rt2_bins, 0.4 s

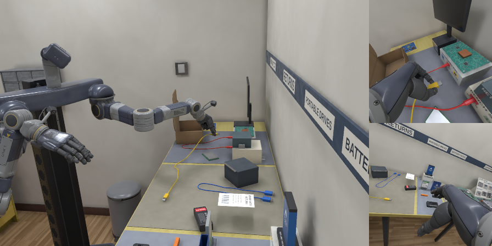R 465 -163 261, 24 38 -89, 94 13 31, 96, tips 15 -12 123, 21 106 124, 4 106 125, -13 107 122, -28 104 102. L 448 653 104, 36 19 -91, 50 -87 1, 4, tips 17 -32 125, 17 -56 126, 6 -45 63, -10 -43 56, -22 -42 51. Base. Camera 1359 -616 656, -63 71 -30, 76 65 -6

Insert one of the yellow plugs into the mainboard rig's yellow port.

0 128 129 128 128 128 128 0 128 128 128 128 128 128 128 128 128 128 128 128 128 128 128 132 154 103 129 129 139 255 129 122 125 129 135 123 128 128 128 128 128 128 128 128 128 128 128 128
